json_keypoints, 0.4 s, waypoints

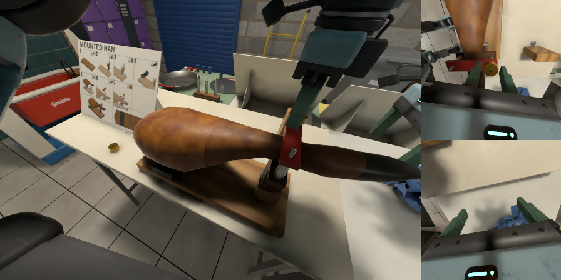R 530 -315 140, 0 0 -100, 98 -18 0, 110. L 460 -79 233, -1 0 -100, 90 -43 -1, 40. Base. Head 14 45. Camera 219 20 377, 69 17 -70, 25 -97 0
{"right": {"points": [530.8, -314.7, 260.5, 466.6, -303.3, 140.7, 594.0, -326.6, 140.2]}, "left": {"points": [461.5, -79.6, 353.1, 487.3, -92.1, 232.8, 433.6, -66.2, 233.4]}, "base": [0.0, 0.0, 0.000], "head": [0.248, 0.779]}

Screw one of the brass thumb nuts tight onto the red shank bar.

{"right": {"points": [531.0, -314.7, 260.1, 466.7, -303.4, 140.4, 594.1, -326.6, 139.8]}, "left": {"points": [461.7, -80.3, 353.5, 485.9, -84.6, 233.3, 435.4, -73.9, 233.8]}, "base": [-0.1, -0.1, 0.000]}
